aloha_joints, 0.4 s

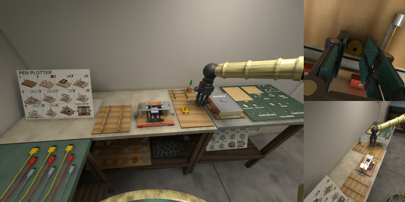R joints 129 52 40 103 -70 -69 -54, 735 -372 39, 0 0 -100, 100 2 0, 30. Torso joints 529. Base. Head -3 39. Camera 136 -5 549, 78 -4 -63, -5 -100 0
[2.250, 0.909, 0.705, 1.795, -1.227, -1.213, -0.949, 0.26, 0.529, 0.000, 0.000, 0.000, -0.050, 0.679]

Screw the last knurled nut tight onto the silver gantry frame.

[2.245, 0.906, 0.703, 1.794, -1.229, -1.205, -0.948, 0.00, 0.529, 0.000, 0.000, 0.000, -0.049, 0.680]
